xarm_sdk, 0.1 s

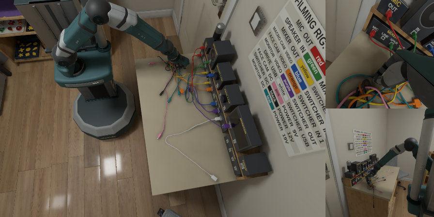R 94 609 16, -10 -7 -99, 22 97 -9, 0, tips 16 39 125, 17 52 126, 7 45 63. Base. Camera 737 352 996, -37 10 -92, 17 98 4
arm.set_servo_cartesian([94.0, 609.3, 16.0, -174.7, -4.9, 166.9])
arm.set_gripper_position(0)
arm.move_thumb(15.7, 39.1, 124.8)
arm.move_index(17.1, 52.0, 125.8)
arm.move_middle(6.6, 44.9, 62.6)
base.move(0.0, 0.0, 0.0)

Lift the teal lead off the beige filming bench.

arm.set_servo_cartesian([95.3, 615.8, 16.0, -174.9, -4.8, 166.9])
arm.move_thumb(17.2, 61.8, 115.8)
arm.move_index(20.6, 27.8, 114.5)
arm.move_middle(6.6, 44.9, 62.9)
